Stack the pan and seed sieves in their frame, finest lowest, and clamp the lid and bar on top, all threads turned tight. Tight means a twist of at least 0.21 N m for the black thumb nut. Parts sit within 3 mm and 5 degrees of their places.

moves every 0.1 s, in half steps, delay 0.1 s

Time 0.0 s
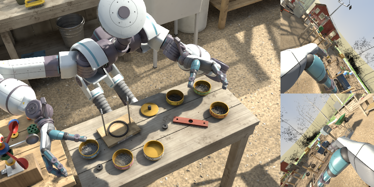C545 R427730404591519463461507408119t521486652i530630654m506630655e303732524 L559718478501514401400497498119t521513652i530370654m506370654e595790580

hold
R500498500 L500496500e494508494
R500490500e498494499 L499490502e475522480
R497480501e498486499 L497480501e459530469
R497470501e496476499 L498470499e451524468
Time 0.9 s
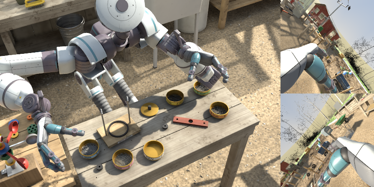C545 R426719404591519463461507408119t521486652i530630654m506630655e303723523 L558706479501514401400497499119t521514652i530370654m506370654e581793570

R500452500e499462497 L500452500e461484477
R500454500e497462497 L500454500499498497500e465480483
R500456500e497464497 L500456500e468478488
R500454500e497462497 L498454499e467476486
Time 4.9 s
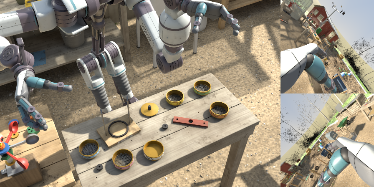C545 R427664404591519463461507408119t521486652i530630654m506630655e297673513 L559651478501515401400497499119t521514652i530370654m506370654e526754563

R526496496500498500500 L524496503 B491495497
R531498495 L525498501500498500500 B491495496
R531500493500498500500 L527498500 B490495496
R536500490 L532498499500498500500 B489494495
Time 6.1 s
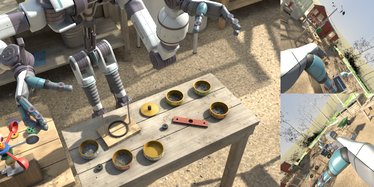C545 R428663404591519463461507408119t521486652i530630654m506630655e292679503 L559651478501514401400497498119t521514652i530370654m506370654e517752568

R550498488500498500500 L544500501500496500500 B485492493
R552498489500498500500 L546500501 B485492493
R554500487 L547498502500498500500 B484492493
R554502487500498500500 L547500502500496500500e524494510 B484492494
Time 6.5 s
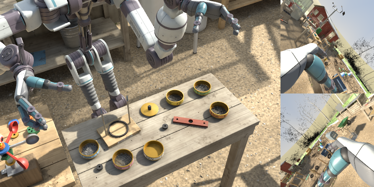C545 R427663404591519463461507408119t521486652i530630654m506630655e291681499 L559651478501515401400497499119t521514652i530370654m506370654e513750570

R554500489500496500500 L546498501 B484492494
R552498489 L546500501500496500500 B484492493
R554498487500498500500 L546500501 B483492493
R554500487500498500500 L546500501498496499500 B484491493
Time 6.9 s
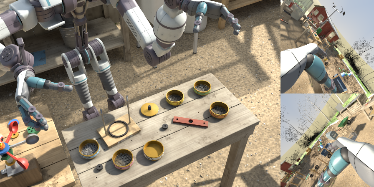C545 R428663404591519463461507408119t521486652i530630654m506630655e290684497 L559651478501515401400497498119t521514652i530370654m506370654e509749573

R554500489 L546498501 B484491493
R552500489501498498500e541504469 L546498501500496500500 B484492493
R552500487501498498500 L546500500 B484492494
R552498489498496499500 L546500501500498500500 B485492494
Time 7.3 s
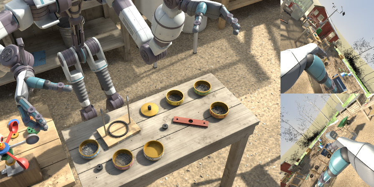C545 R427663404591519463461508408119t521486652i530630654m506630655e290685495 L559651478502515401400497498119t521514652i530370654m506370654e505747575

R551498491 L545500503500498500500 B485492494
R550500488500498500500 L542500500500496500500e519490512 B485493494
R548500488500498500500 L540500500 B486493494
R545498489 L539498502 B487493494
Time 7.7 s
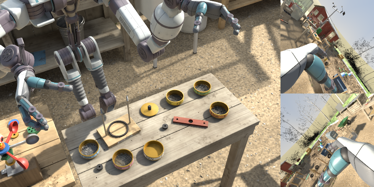C545 R428663404591519463461507408119t521486652i530630654m506630655e290687494 L559650479502514401400497498119t521514652i530370654m506370654e502744578

R545502491500498500500 L539504502500498500500 B487493494
R543502490 L537502501500496500500 B487493495
R540498491500498500500 L535498500 B488494495
R538498493500498500500 L531498501 B489494495
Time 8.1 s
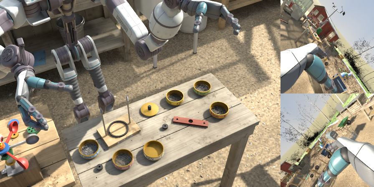C545 R428663404591519463461507408119t521486652i530630654m506630655e291688494 L559651479502515401400497498119t521514652i530370654m506370654e499743580

R536500492 L531500501500498500500 B489495495
R534500492 L531502501 B490495496
R532500491500498500500 L527500500498498499500 B490495496
R529498494e523496488 L525500501498498499500 B491495497
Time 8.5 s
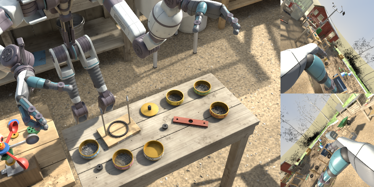C545 R428663404591519463461507408119t521486652i530630654m506630655e291689494 L559651479501514401400497498119t521514652i530370654m506370654e496741581

R523500493e520496489 L521500500500498500500 B492496497
R522500496e519500491 L518500501 B493496497
R522500496e519502493 L518498501500498500500 B494497497
R518500495500498500500e514500494 L517502499 B495497498
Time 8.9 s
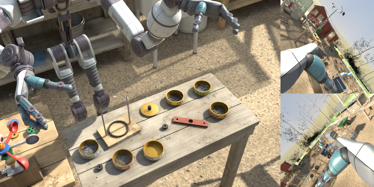C545 R427663404591519463461507408119t521486652i530630654m506630655e291689495 L559650479502514401400497498119t521514652i530370654m506370654e494740582

R514504496 L513502498 B496498498
R511504497 L511502499 B497498499
R509498499 L506496500 B498499499
R507498498
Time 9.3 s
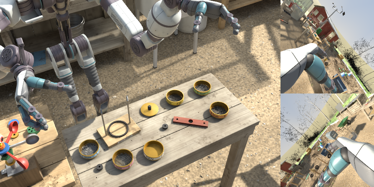C545 R427663404591519463461507408119t521486652i530630654m506630655e291689495 L559650479501514401400497498119t521514652i530370654m506370654e493740583

L502502501
hold
R500500500
hold
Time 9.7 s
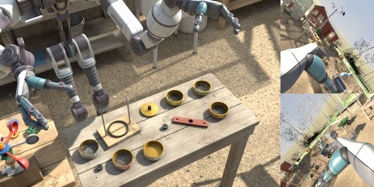C545 R428663404591519463461507408119t521486652i530630654m506630655e291689495 L559651479501514401400497498119t521514652i530370654m506370654e493740583

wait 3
Li502500500m501500500
Li503500500m502500500
Li503500500m503500500
hold
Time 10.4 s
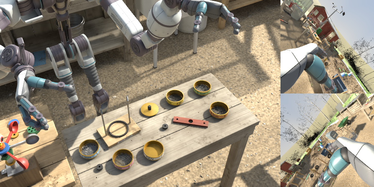C545 R428663404591519463461507408119t521486652i530630654m506630655e291689495 L559651479501514401400497498119t521514652i532371654m507370654e493740583

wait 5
Ri502500500m501500500
Ri503500500m502500500
Ri503500500m503500500
hold
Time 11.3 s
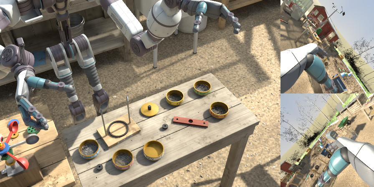C545 R428663404591519463461507408119t521486652i532629654m507630655e291689495 L559651479501514401400497498119t521514652i533371654m509370654e493740583

hold
hold
hold
R498508508499500504500 L496508499503502499500t500499501i500502501m500502500e510506514
R495520517498500508500 L492520498504506495500t500497501i500503501e526512531
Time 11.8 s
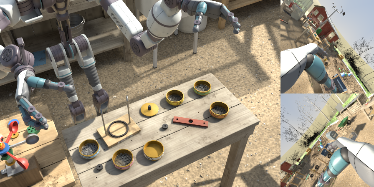C545 R428664405591519463461507408119t521486652i533629654m509630655e291689495 L559651479501515401400497499119t522513652i533371654m509370654e494740583

R488540532495500515500 L486542498507512490500t500490503i500506502m500506501e548522561
R484556545493498523500 L480560498513518485500t500499500i501500500m500501500e551528572
R482570557489496530500 L474576496516524482500e539534571
R476580564487498534500 L468582494517526478500i500498499e526534565
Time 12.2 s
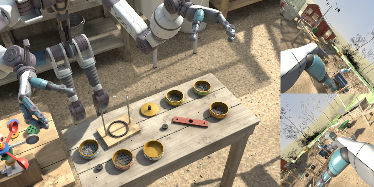C545 R425675413587531462462496408119t521486652i533629654m509630655e284690498 L554663478492523403401507510115t522509653i534374655m509373655e502745596

R476586566489498534500 L465588491520528477500
R476584566489498534500 L465586491520528477500t500501500
R477588566489496536500 L467590492519528479500
R479588567489496536500e469504518 L467592492519528479500
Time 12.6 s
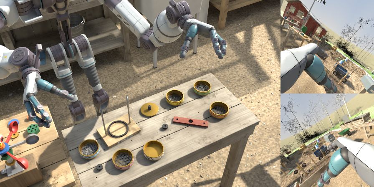C545 R419693427578548460466479408119t521486652i533629654m509630655e277692502 L546682476479538410407520530117t521512652i533377656m509372655e506751608

R477586566489498536500e474502515 L465588491519528479500
R477584566489498536500e479506512 L465588491520528477500
R477588566489498536500e482512511 L464588489520528477500
R479588567489496534500e489512509 L464588489521528479500
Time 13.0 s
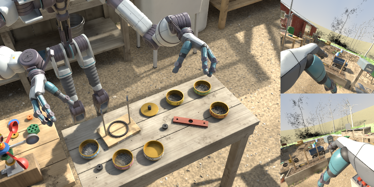C545 R414712441564563456474463411119t521486652i533629654m509630655e272693505 L538701475471554421419529550116t521512652i533378656m509372655e511753617

R479588567489498534500e494514506 L466588489521528479500
R479588567489498534500e499516504 L466590489519528479500
R479588567489498536500 L466588489520528477500
R479588567489498536500 L464588489520526477500
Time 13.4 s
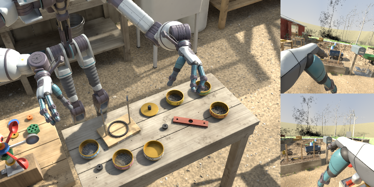C545 R409730454548573451486451414119t521486652i533629654m509630655e271697506 L530720473467569436436533569116t521512652i533378656m509372655e514752622

R479590567489498536500 L462586488519526479500
R481590567489498534500e517528493 L462588488519526479500
R481590567489498534500 L462588488519528479500
R480586565489498534500 L462588488520528477500
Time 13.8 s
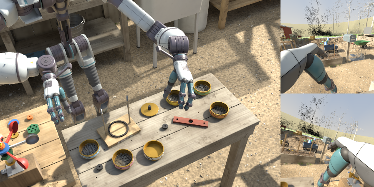C545 R404749468529578445501442419119t521486652i533629654m509630655e275703505 L523738471468582453455531584116t521512652i533378656m509372654e515751623

R481582561492498533500 L460588488520526477500
R483572554493498529500e528532492 L460588488519526479500
R488552538494498521500 L460588488519526479500
R493530523496500513500 L460590488521526479500
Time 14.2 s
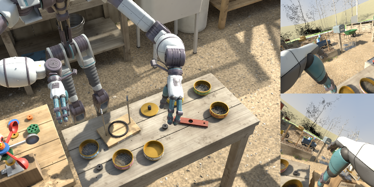C545 R400764479514579440514438423119t521486652i533629654m509630655e279710504 L514757470475592470477525594116t521512652i533378656m509372655e514750619

R497514510 L460590488520526477500
R499506504 L459590490520526477500
L457590489520526477500
L459586490519526479500
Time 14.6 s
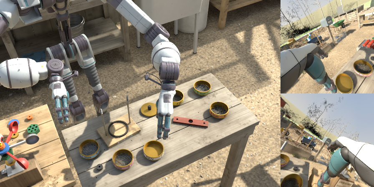C545 R399766480512579439515438423119t521486652i533629654m509630655e280712504 L507774468485598485496515599116t521512652i533378656m509372655e512750614

L463580491519524481500
L467572492516520482500
L477550493510514486500
L485530495507510492500
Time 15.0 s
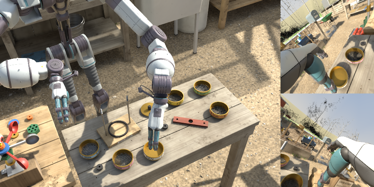C545 R399766480512579440515438423119t521486652i533629654m509630655e280712504 L500791467499600499515501599116t521512652i533378656m509372655e507749605

L494512500
hold
hold
hold
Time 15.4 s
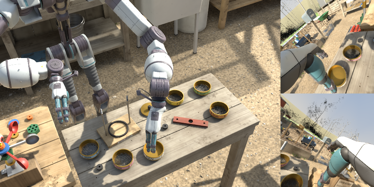C545 R399765480512579440515438423119t521486652i533629654m509630655e280712504 L499793467500600500517500599116t521512652i533378656m509372655e506749605

L499510502
L501524504
L500546506
L500562506
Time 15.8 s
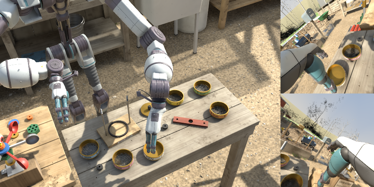C545 R399766480512579440515438423119t521486652i533629654m509630655e280712504 L500797467500600500517500599116t521512652i533378656m509372654e505751606

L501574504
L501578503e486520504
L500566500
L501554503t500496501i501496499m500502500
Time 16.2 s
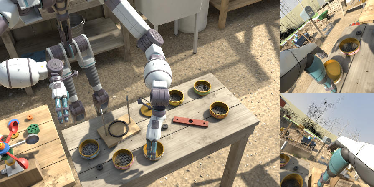C545 R399766480512579440515439423119t521486652i533629654m509630655e280712504 L499813468500600500517500599116t521512652i533378656m509372655e502755606

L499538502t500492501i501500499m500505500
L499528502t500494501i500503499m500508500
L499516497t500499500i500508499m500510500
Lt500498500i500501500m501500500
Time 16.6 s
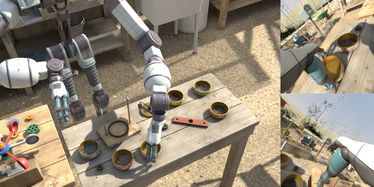C545 R399765480512579440515438423119t521486652i533629654m509630655e280712504 L500819468500600500517500599106t522507653i533381655m509380654e500757606

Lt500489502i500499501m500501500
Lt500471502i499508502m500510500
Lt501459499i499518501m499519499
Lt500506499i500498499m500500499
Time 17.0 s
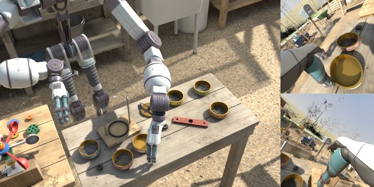C545 R399766480512579440515438423119t521486652i533629654m509630655e280712504 L499819468500600500517500599072t521482655i533390657m509390654e500757606

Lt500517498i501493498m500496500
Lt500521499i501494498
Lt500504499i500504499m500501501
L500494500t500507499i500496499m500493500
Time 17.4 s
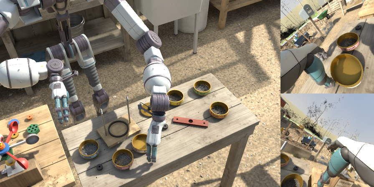C545 R399766480512579440515438423119t521486652i533629654m509630655e280712504 L499819468500600500517500599090t521497654i534386655m509387654e500757606

L500484500t500511500i500490500m500490500
L500464500t500513499i500491501m500487500
L500442500t500509499i500492500m500491500
L497438503500510500500
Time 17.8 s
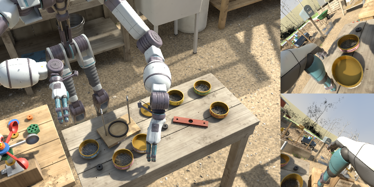C545 R399766480512579440515438423119t521486652i533629654m509630655e280712504 L499812468500600500517500599115t521510653i534375655m509374655e502755607

L494452506500522500500i500497499
L489474509502532501500
L487488509502536501500
L486496510502538501500
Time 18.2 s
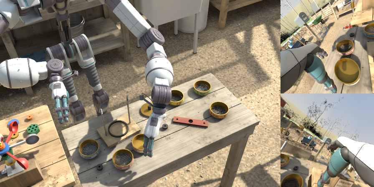C545 R399765480512579440515438423119t521486652i533629654m509630655e280712504 L497805470500600500536500593119t521512652i534372654m509372655e505752605

L486500510500538500500
L486498510500538500500
L486498510502536501500
L486498510502536501500
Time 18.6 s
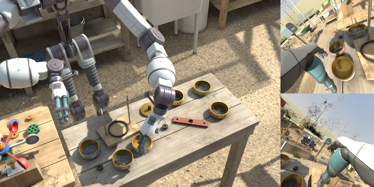C545 R399765480512579440515438423119t521486652i533629654m509630655e280712504 L494805472501600500560500580119t521512652i534372654m509372655e504750603

L486500510501536503500
L486500510502538501500
L486498510502538501500
L487496509502536501500
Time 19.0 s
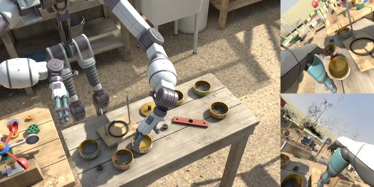C545 R399766480512579440515438423119t521486652i533629654m509630655e280712504 L492804474500600499577500563119t521512652i534372654m509372655e503748599

L486500510502536501500
L484500510502536501500e490478470
L486498510502536501500e490476470
L488498511502538501500e489478469
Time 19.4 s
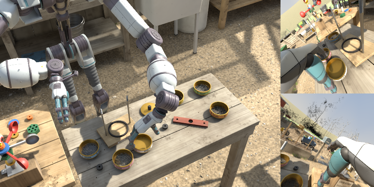C545 R399765480512579440515438423119t521486652i533629654m509630655e280712504 L489804477500600500593500538119t521512652i534372654m509372655e501743592

L486500510502538501500e485480468
L486500510501534498500e484482470
L487498509501530498500e485482474
L490498505502524501500e486486477
